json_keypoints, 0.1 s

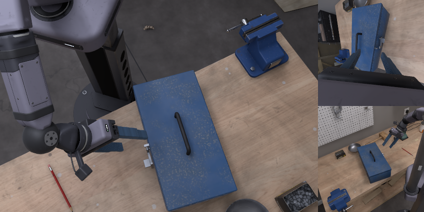R 379 358 211, -33 51 -80, 44 -67 -61, 80. Camera 555 494 1037, -34 -11 -94, -30 95 0
{"arm": {"points": [418.6, 296.9, 306.4, 357.0, 391.0, 241.1, 400.7, 324.6, 180.6]}}

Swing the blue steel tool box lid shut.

{"done": true}
